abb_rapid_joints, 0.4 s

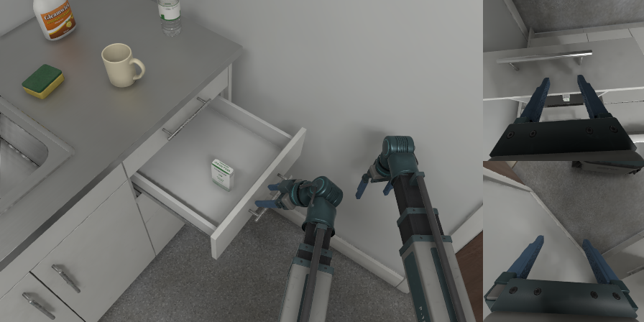R joints 9 52 80 0 -90 -9, 576 -258 654, 0 -1 -100, 0 100 -1, 80. L joints -25 18 42 -40 -77 75, 581 87 716, 47 47 -74, -71 71 0, 56. Torso joints 404. Camera -3 285 1755, 56 -12 -82, -16 -99 3
T_ROB_R: MoveAbsJ [9.3,52.0,80.4,-0.3,-90.0,-9.3], vmax, fine, tool0;
T_ROB_R: g_MoveTo 80.0;
T_ROB_L: MoveAbsJ [-25.0,17.9,42.4,-40.2,-76.6,74.9], vmax, fine, tool0;
T_ROB_L: g_MoveTo 56.4;
Set_torso [403.9];

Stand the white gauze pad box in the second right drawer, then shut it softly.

T_ROB_L: MoveAbsJ [-22.8,21.3,45.7,-39.7,-75.3,73.1], vmax, fine, tool0;
